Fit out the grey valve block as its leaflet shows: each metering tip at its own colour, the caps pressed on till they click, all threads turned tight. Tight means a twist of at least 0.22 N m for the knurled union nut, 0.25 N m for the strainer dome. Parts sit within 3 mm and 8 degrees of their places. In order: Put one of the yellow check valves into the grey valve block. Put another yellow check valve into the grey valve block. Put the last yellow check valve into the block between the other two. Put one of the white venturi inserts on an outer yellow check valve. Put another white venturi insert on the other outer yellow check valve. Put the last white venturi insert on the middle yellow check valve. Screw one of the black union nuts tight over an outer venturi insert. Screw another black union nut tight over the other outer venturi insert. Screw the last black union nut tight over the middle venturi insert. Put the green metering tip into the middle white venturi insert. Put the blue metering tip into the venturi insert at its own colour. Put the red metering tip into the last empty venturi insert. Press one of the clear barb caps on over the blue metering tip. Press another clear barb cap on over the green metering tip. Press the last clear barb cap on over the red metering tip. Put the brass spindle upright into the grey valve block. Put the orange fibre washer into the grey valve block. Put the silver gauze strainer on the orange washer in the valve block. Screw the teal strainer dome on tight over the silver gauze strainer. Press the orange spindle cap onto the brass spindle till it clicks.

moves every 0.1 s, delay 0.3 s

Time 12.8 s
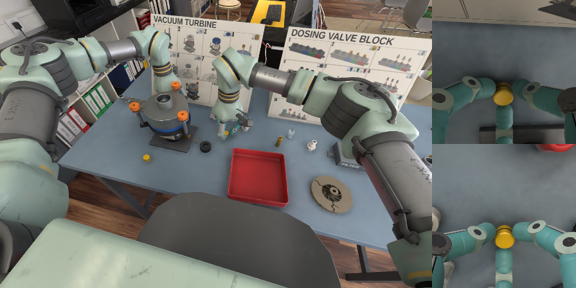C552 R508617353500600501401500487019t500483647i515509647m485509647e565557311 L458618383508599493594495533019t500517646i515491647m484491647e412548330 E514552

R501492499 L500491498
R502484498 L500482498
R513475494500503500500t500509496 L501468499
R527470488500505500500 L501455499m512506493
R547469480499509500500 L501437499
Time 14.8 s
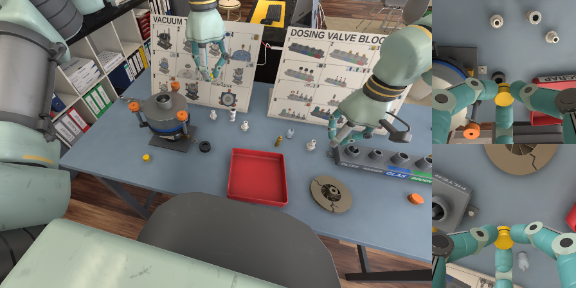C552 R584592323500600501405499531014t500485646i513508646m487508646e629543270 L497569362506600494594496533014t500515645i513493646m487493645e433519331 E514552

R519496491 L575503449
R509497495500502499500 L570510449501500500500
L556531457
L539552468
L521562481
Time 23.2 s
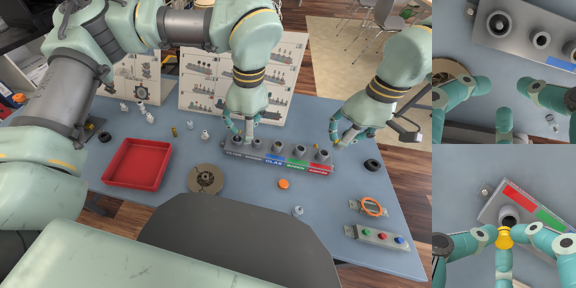C552 R580593322500600500401500513014t500485646i513508646m487508646e628542272 L514587325507600497580496559030t500523646i520489647m480489646e440532336 E514552

L405488493499478502500
L405490495499478502500
L405491497500478502500
L405493499500477502500
L405494500500477501500
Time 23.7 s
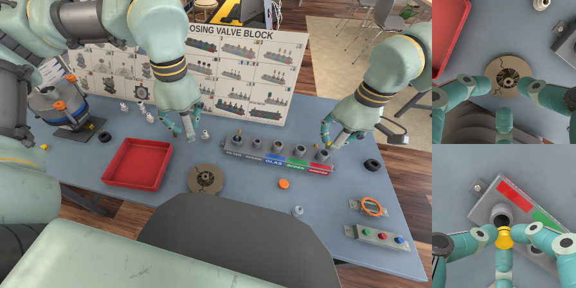C552 R578596323500600500400500509014t500485646i513508646m487508646e627544273 L477581322506600500559497581030t500523646i520489647m480489646e405532325 E514552

L405496502499477501500
L405498504499478501500
L405500507499478502500
L406502508499478502500
L406505510499477502500
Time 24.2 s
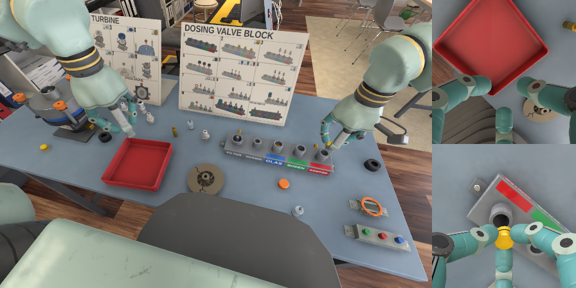C552 R578596323500600500400500509014t500485646i513508646m487508646e627544274 L441578322504600501532498595030t500523646i520489647m480489647e374537299 E514552

L407507512499477502500
L409510513499478502500
L413512514499479502500
L421514514500481502500
L430515514500483503500
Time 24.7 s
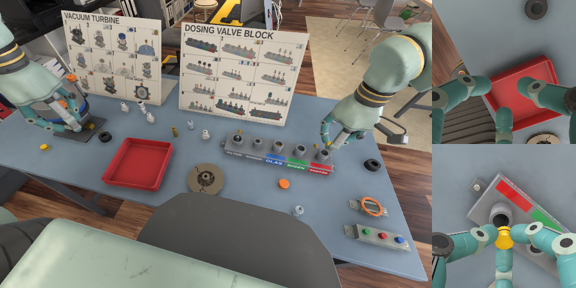C552 R578596324500600500400500509014t500485646i513508646m487508646e628544274 L405580326504600501503499600030t500523646i520489647m480489647e361548276 E514552

L438516513500485503500
Re500500501 L445518513500486502500e500504501
L450521513500487502500
L454525512500487501500
Rt500510495i489493494m512494494 L459529511500487501500
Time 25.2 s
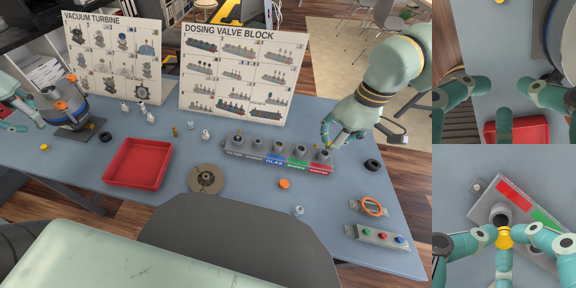C552 R579596324500600500400500509014t500485646i513508646m487508646e628544274 L375585331502600501478500597030t500523646i520489647m480489647e359552267 E514552

L465533510500488501500
L474533508500489501500
L483531505500491501500
L491525502500493501500
L496518500500495501500
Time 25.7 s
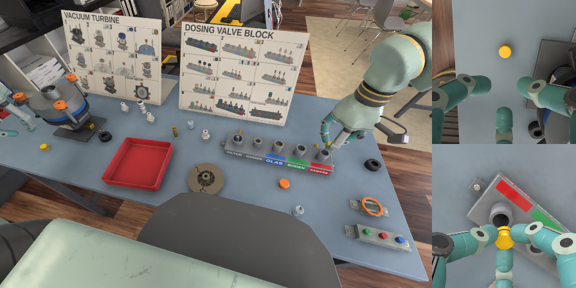C552 R579596324500600500400500509014t500485646i513508646m487508646e628544274 L357595336501600500461501592030t500523646i520489647m480489647e359553268 E514552

L498510500
hold
hold
hold
hold
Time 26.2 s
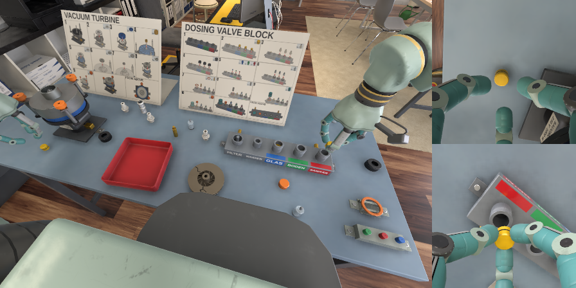C552 R579596324500600500400500509014t500485646i513508646m487508646e628544274 L353606338500600499452501588030t500523646i520489647m480489647e359554268 E514552

hold
hold
R502499498 L503498498
hold
L503497498
R502499499
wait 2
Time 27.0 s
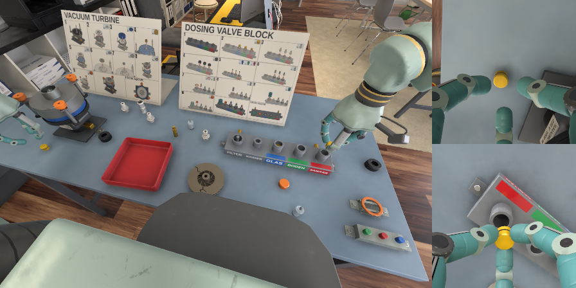C552 R579596323500600500400500509014t500485646i513508646m487508646e628544273 L353606338500600500452500588030t500523646i520489647m480489647e359554268 E514552

Ri488494494m511493494
R501500499 L501499499
R501505500 L502503498501498500500
R502513501 L504509497501495500500
R502517501 L505516496501493500500
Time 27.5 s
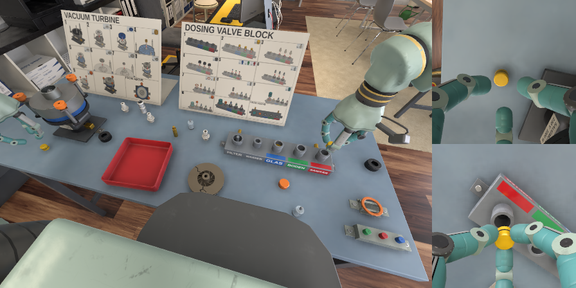C552 R579596324500600500400500509014t500485646i513508646m487508646e628544273 L353606338500600500452501588030t500523646i520489647m480489647e359554268 E514552

R502518500 L505522496500492501500
R501514499 L504522496
R501510499 L503519497
R501507499 L502514498
R501504499 L501510498
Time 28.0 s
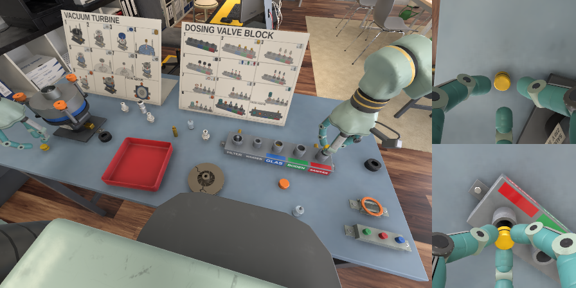C552 R580601324500600500400500509014t500485646i513508646m487508646e628546274 L354611337500600500446500584030t500523646i520489647m480489647e359554267 E514552

R501503499 L501506498
hold
hold
L500499499
hold
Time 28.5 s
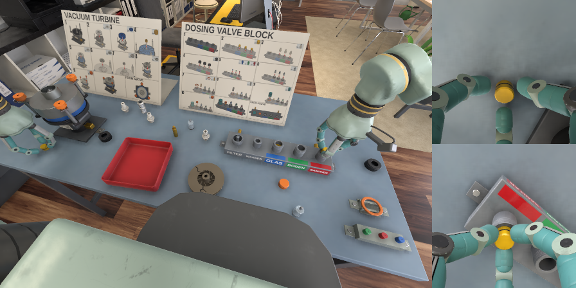C552 R580604324500600500400500509014t500485646i513508646m487508646e628548274 L355617337500600500445500583030t500523646i520489647m480489647e359555267 E514552

hold
Rt500508497i490494495m510494495 L501499499t500498500i497501500m502501500
R500499499t500503499i496498498m504497498 Lt500496500i495502500m504502500
R500498499t500499500i501500500m499500500 L501499499t500496500i495503500m504502500
R500497499t500498499i502501500m498501500 Lt500496500i495503499m504502500
R501491499t500497499i502502500m497502500 Lt500496500m504502500
R503484499501501500500t500497500i503502500m497502500 Lt500500501i499501499m501500499
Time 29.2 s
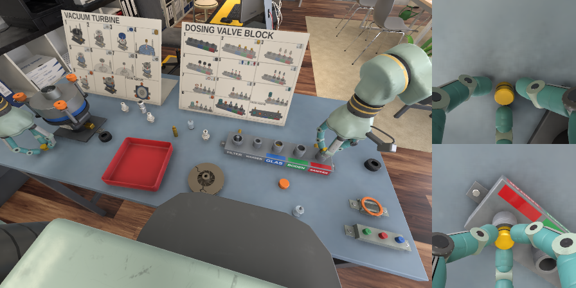C552 R580604324500600500400500509015t500485646i513508646m487508646e628549274 L355617337500600500445500583026t500521646i518490647m481489647e359555267 E514552

R513475501501507500500t500497500 Lt500497499i494503498m505503498
R526469504500516500500t500497500i503501500m498501500 L501497499t500493496i489506495m510506495
R546469509500525500500t500498500i502501500m498501500 L501491499t500490495i486508493m513508493
R562473512500532500500t500498501 L501482499i488507493
R573479515500535500500 L503469498
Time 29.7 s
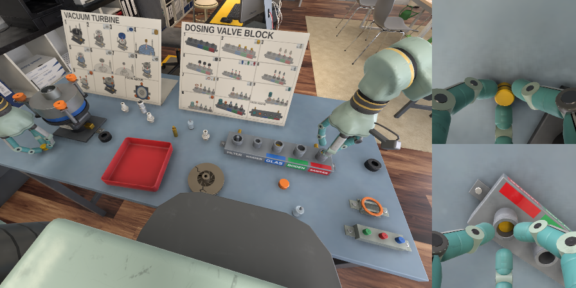C552 R580600324500600500401500510023t500481646i517510646m483510646e628546273 L355618337500600500445500583017t500517647i514492646m485491646e359555266 E514552

R577484515500535500500 L508456496
R570489514501532500500 L519443493
R561492511501527499500 L531435489
R547495508501521499500 L547435484
R534497505500515499500 L560441481
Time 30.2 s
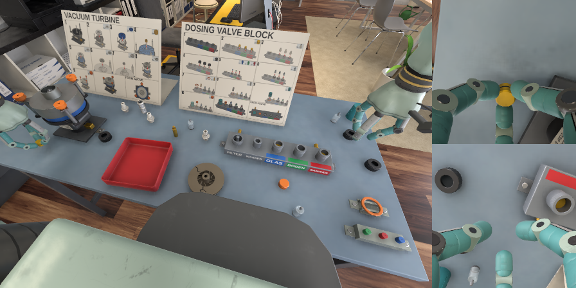C552 R602590330500600500412500548028t500478646i519511646m481511646e632541266 L355610337499600500445500583014t500516646i512493646m486493646e359554266 E514552

R521498503500509500500 L571450479
R510499501500505500500 L578458478
R504499500 L583467479
L586473479
L588479480
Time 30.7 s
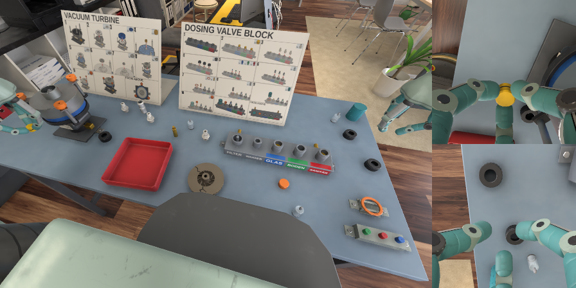C552 R620589333500600500429500570028t500478646i519511646m481511646e633540265 L372587332499600501445499583014t500516646i512493646m486493646e359552266 E514552

L589484482e517481544
L590488483e521478551
L590490485e528476558
L591493486e537476565
L592496487
